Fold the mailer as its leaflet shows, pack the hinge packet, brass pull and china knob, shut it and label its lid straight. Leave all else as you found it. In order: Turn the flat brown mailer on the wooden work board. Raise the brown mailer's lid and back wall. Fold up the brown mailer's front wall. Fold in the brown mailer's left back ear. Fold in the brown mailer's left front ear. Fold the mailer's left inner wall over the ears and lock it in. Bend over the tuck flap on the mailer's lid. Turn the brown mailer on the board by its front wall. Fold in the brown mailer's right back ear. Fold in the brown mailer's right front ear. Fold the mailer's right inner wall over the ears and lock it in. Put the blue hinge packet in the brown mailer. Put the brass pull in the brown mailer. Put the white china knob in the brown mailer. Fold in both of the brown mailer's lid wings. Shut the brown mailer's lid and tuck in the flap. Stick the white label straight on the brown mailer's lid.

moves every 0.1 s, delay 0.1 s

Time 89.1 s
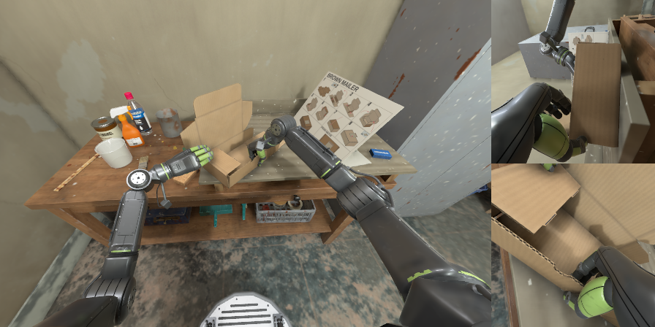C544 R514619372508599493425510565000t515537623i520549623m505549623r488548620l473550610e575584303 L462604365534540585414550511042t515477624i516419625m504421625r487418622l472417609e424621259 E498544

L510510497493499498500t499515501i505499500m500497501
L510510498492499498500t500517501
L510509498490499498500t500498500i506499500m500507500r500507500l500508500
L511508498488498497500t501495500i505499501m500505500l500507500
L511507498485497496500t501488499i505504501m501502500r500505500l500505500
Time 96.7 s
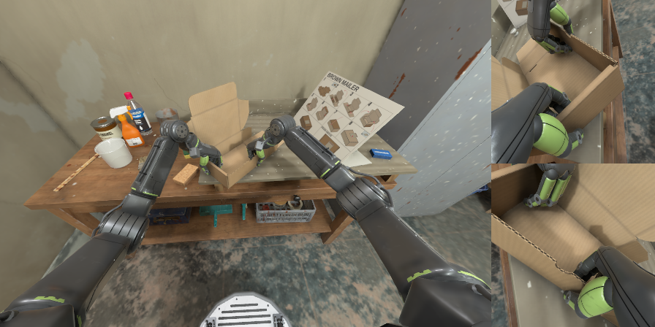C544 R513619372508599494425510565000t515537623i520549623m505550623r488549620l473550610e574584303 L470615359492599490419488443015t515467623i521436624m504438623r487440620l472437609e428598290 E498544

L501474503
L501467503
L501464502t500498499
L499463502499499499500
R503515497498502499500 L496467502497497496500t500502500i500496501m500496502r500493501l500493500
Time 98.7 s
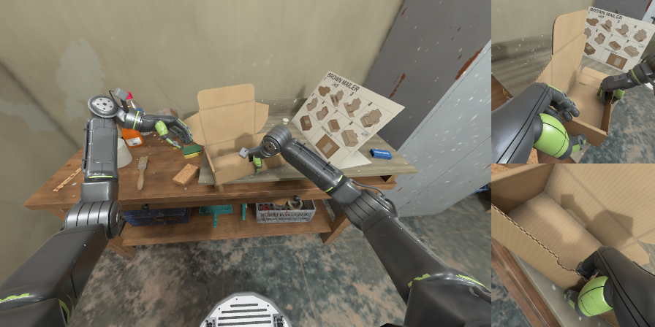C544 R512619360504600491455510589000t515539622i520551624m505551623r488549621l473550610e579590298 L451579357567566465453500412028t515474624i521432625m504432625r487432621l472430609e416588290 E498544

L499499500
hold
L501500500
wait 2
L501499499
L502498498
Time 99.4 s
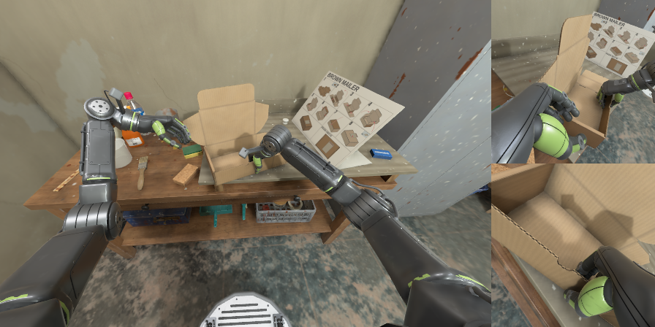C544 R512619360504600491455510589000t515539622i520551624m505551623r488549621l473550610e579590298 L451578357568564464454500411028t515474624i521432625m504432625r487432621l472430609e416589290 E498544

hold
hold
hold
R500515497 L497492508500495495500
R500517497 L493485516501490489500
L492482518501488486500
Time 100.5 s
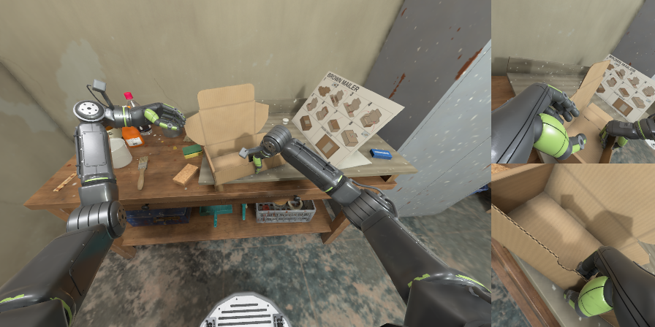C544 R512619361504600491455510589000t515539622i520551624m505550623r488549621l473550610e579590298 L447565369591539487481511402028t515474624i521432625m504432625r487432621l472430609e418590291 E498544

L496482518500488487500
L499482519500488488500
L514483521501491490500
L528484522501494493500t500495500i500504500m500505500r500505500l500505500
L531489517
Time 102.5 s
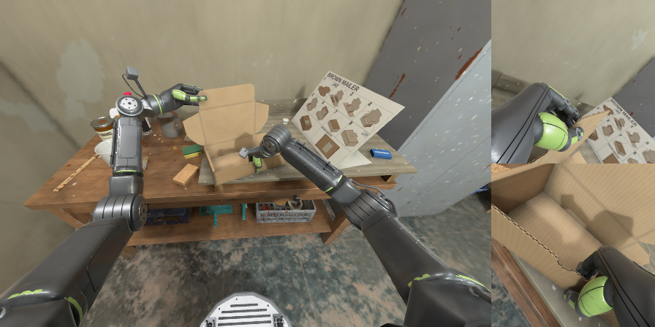C544 R512619361504600491455510589000t515539622i520551624m505550623r488549621l473550610e579590298 L467553388598516506504513401003t515463625i521445626m504447626r487445622l472443609e429588296 E498544

Lt503475489i499514494m500504497
Lt504466482i499519491m500506495
Lt504469484
Li500520491m501508496r500501500l500501500
Li503521491
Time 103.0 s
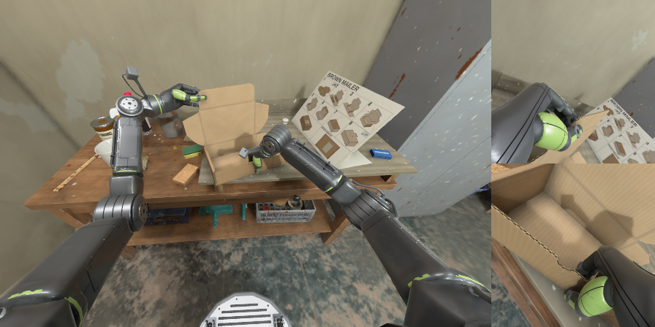C544 R512619361504600491455510589000t515539622i520551624m505550623r488549621l473550610e579590298 L467552388598516507504514401000t514459623i516445625m504447624r487450622l472449609e429588296 E498544

hold
hold
hold
L499498500
L499498501t501470484i498520490
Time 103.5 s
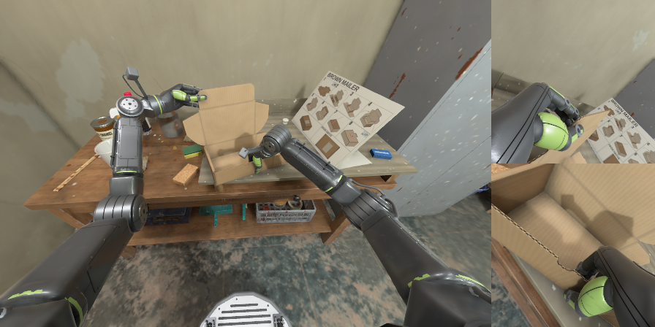C544 R512619361504600491455510589000t515539622i520551624m505550623r488549621l473550610e579590298 L467553388598516507505513401000t517460623i522445626m505448624r487451622l472449609e429588295 E498544

L499498501500501500500
hold
hold
hold
L500499498507501503500
L501499496514501506500e497504497
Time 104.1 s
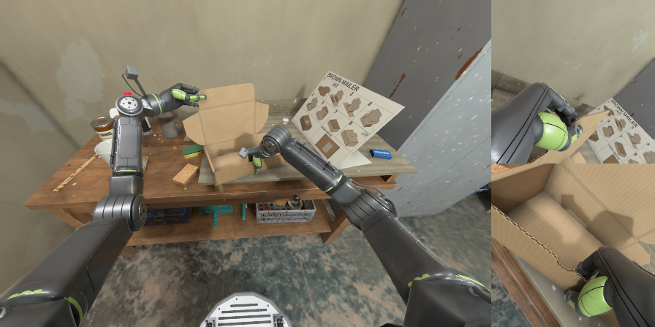C544 R512619361504600491455510589000t515539622i520551624m505550623r488549621l473550610e579590298 L467552388598518508504517402000t515460623i518445625m505448624r487451622l472449609e429588295 E498544

L501500496517501507500e493504496
L501500496517501507500t502471485i501522490m500507496
L501500496517501507500
L501500496517501507500
L501500496517501507500t499470485m499504499
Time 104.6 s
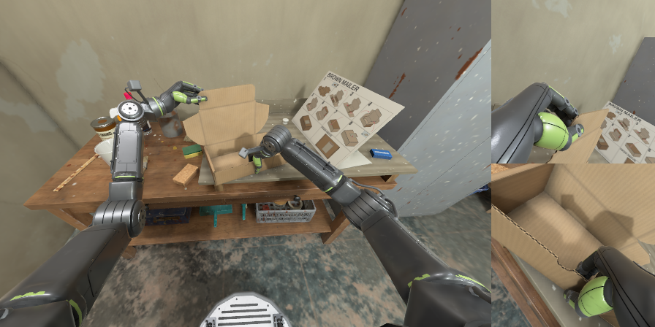C544 R512619361504600491455510589000t515539622i520551624m505550623r488549621l473550610e579590298 L468553386595527515500548412000t519460623i521444626m505451623r487451622l472449609e428592293 E498544

L501500496518501507500m499501499
L501502496518501508500
L502502496517501508500t496470484m500502498e495502497
L502503496517501507500e494502497
L501505496517501507500t494471485i498523490
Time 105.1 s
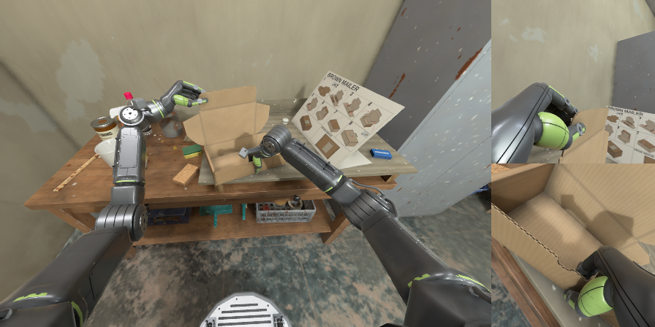C544 R512619361504600491455510589000t515539622i520551624m505550623r488549621l473550610e579590298 L468553384591533525492573432000t521459624i521443626m504454621r487451622l472449609e427594292 E498544

L502507496517501508500
L502508497517502508500t492472486i498524489e500502499
L502510498517502508500t491474486i499527487e496501499
L501512499517501509500t490475487i499526489
L501513499517501509500
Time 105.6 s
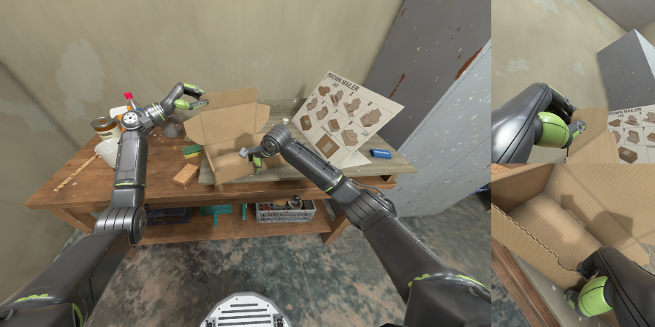C544 R512618361504600492455509589000t515539622i520551624m505551623r488549621l473550610e579590299 L469554382587534537482590460000t523456623i521440627m504454621r487451622l472449609e428595291 E498544

L502514500516501508500t488477487
L501514500516501508500
L501514500516501509500t488477487i498529487m501502500
L501514501516501509500
L501513501516501509500m501505498
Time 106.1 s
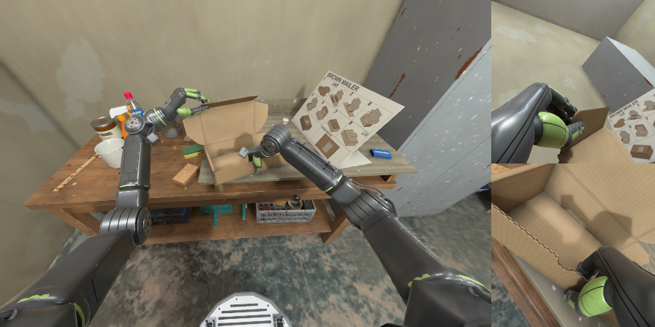C544 R512618361504600491455509589000t515539622i520551624m505551623r488549621l473550610e579590298 L469558381582531548470595490000t520458623i521442627m505451623r487451622l472449609e430596291 E498544

L500512501516501509500
L500512501516501508500t489474486i498525488m500506496
L500512502517501508500
L499512502517501509500
L499511502516501509500
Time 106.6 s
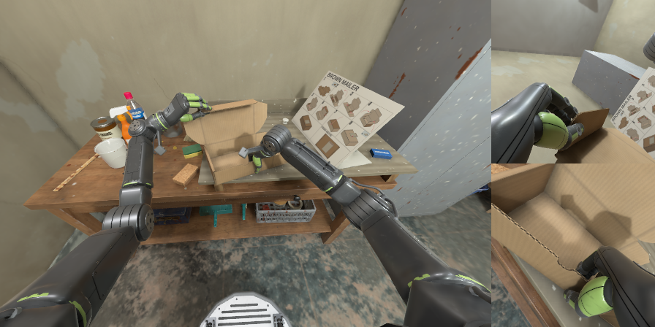C544 R512618361504600491455510589000t515539622i520551624m505550623r488549621l473550610e579590298 L469563382578525557457588521000t518459624i521443626m504451622r487451622l472449609e432594293 E498544

L499510503516501509500
L499510504516501509500
L498510504516500508500t490474486m501507496
L498510504517500508500
L498509504516500508500
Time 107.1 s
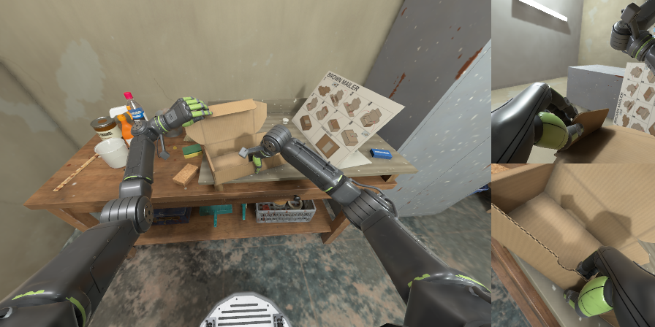C544 R512618361504600491455510589000t515539622i520551624m505550623r488549621l473550610e579590298 L468567383576515564447571546000t518459624i521443626m504451622r487451622l472449609e431589296 E498544

L498508505515500508500
L498508505514500508500
L498506504511500506500
L498504503507500505500t490473486i498523489m501508495
L498503503506500504500
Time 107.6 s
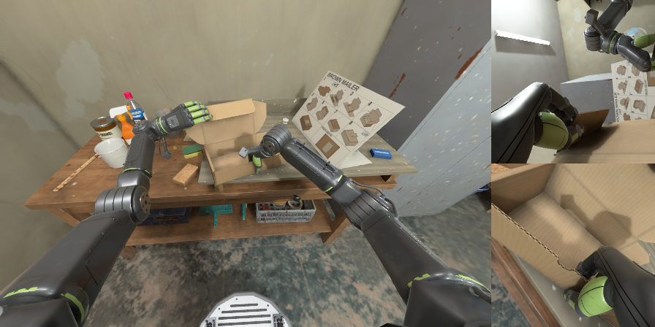C544 R512618361504600491455510589000t515539622i520551624m505550623r488549621l473550610e579590298 L468570385575507566441552561000t518460624i521444626m505451622r487451622l472449609e430583299 E498544

L498503503505500504500
L498502503505499504500i497520491
L498502503505499504500
L498502503505500503500
L498503503503500503500t496480491i500518492m498508495
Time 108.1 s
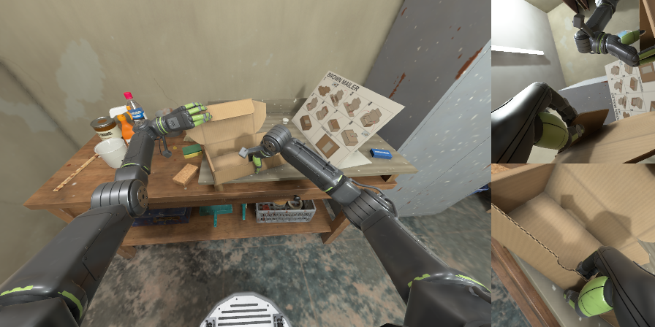C544 R512618361504600491455510589000t515539622i520551624m505550623r488549621l473550610e579590298 L467571386574503567439543567000t517460624i519444626m507450623r487451622l472449609e430578300 E498544

L499500501496499500500t497493497i501506498m499502499
L500497498487499496500t501501500i502499500m501499500r500499500l500499500
L501495496483500494500t501504500i502497500m502496501r500496500l500496500
L501494496483500493500t500505500i501496500m501495501r500495500l500495500
L502494496483499493500t500504500m501497500
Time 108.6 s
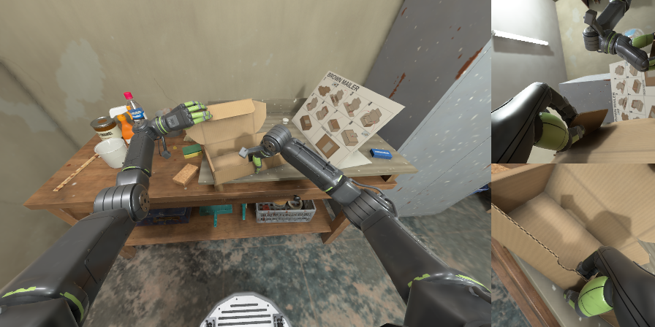C544 R512618361504600491455510589000t515539622i520551624m505550623r488549621l473550610e579590298 L468569385575511565442559556006t518463624i519440626m507446623r487448621l472446609e431584298 E498544

L502494496482499493500m501500499
L502494496482500493500m500502499r500499500l500499500e499514492
L503494496483500492500t499505500i500496499m500497500r500491500l500491500e499513492
L502493496483500492500t498505500i502495499m499494501r500489500
L502493496483500492500m498493502
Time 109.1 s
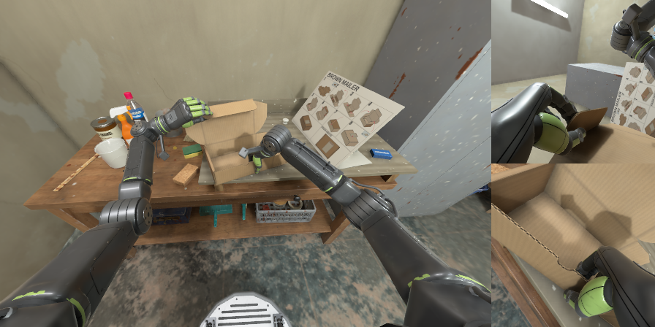C544 R512619361504600491455510589000t515539622i520551624m505550623r488549621l473550610e579590298 L469567382577522560451580533016t517469624i520436625m507440624r487439622l472438609e431592294 E498544

L502493496483500493500t498502500i502498499m497496501l500495500
L502493496483500493500
L501492496483500493500i500501499m499499500
L500492496483500493500t499501500i499501500m500498500r500499500l500499500e494507493
L496492495484500493500e490507492
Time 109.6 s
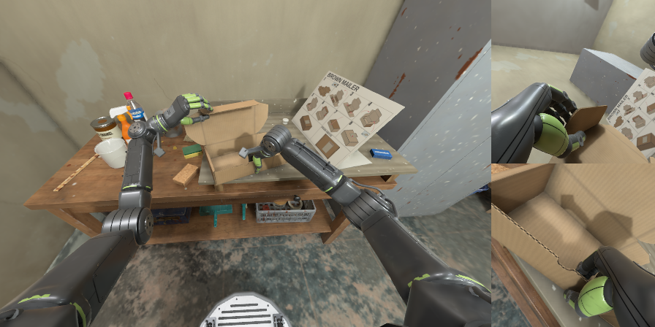C544 R512619361504600491455510589000t515539622i520551624m505550623r488549621l473550610e579590298 L470563379580530552462592505021t515471624i522433625m504436625r487435622l472433609e430597290 E498544

L490493493484500493500e489507491
L481493490486500494500e486506490
L475494488488500495500i500501501e483505489
L471495488490500495500e481504489
L473496489491500496500
